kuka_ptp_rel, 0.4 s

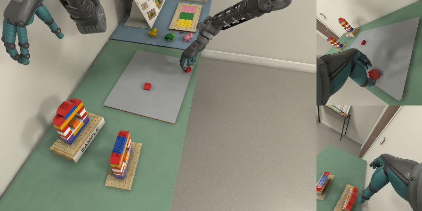R joints 5 -7 -31 142 -24 -115 14, 379 -85 475, 0 0 -100, 100 0 0, 96, tips 15 -12 123, 21 106 124, 4 106 125, -13 107 122. L joints -48 27 -72 73 -103 -56 116, -221 95 46, 1 1 -100, -88 47 0, 39, tips 15 -20 124, 24 -74 126, 6 -74 125, -10 -40 66. Torso joints 624. Base. Camera 653 391 800, -56 -31 -77, -47 88 0

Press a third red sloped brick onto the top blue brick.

L: PTP_REL {A1 1.68, A2 -1.86, A3 -0.42, A4 -4.16, A5 -0.63, A6 0.14, A7 2.43}
L: GRIP(28.9)
L: SET_thumb({thumb_x 0.1, thumb_y -4.9, thumb_z 0.0})
L: SET_index({index_x 0.0, index_y 5.9, index_z 0.0})
L: SET_middle({middle_x -0.1, middle_y 5.3, middle_z 0.0})
